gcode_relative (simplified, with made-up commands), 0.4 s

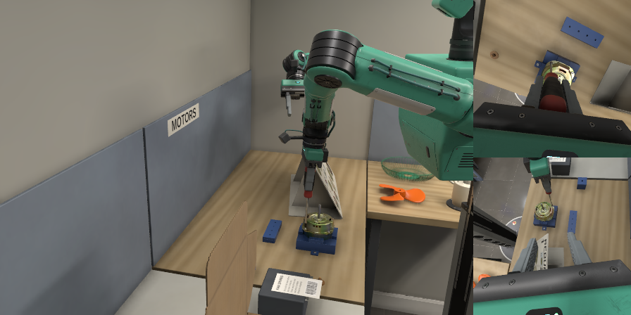R 435 -316 1213, 0 67 -74, 100 0 0, 50. L 434 -55 1054, 7 0 -100, -4 -100 0, 29. Base. Camera 660 1187 1563, -1 -95 -32, -100 1 0

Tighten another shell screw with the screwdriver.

T2 G91 G1 X-1.0 Y1.1 Z0.1 A-0.2 B-0.4 C49.3 S0.4
